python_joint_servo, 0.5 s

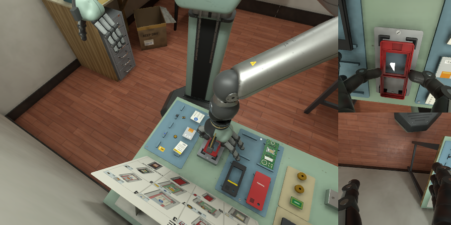R joints 144 56 -128 131 -79 26 68, 401 -290 286, 0 0 -100, 0 100 0, 126, tips 0 -75 145, 23 74 147, 0 74 147, -23 74 147. L joints 93 30 -118 96 -67 -1 -124, 522 187 32, 0 6 -100, -17 -98 -6, 43, tips 0 32 129, 23 -93 136, 0 -29 131, -23 -93 136. Torso joints 713. Base. Camera 825 151 660, -49 -23 -84, -36 93 -5
right.servo_j([2.508, 0.982, -2.236, 2.285, -1.378, 0.458, 1.180])
right.gripper.move(0.126)
right.move_thumb(0.000, -0.075, 0.145)
right.move_index(0.023, 0.074, 0.147)
right.move_middle(0.000, 0.074, 0.147)
right.move_ring(-0.023, 0.074, 0.147)
left.servo_j([1.630, 0.517, -2.059, 1.672, -1.166, -0.024, -2.166])
left.gripper.move(0.043)
left.move_thumb(0.000, 0.032, 0.129)
left.move_index(0.023, -0.093, 0.136)
left.move_middle(0.000, -0.029, 0.131)
left.move_ring(-0.023, -0.093, 0.136)
torso.move(0.713)
base.move(0.000, 0.000, 0.000)

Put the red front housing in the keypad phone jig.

left.servo_j([1.619, 0.511, -2.068, 1.685, -1.155, -0.076, -2.145])
left.gripper.move(0.029)
left.move_thumb(0.000, 0.030, 0.128)
left.move_middle(0.000, -0.025, 0.130)
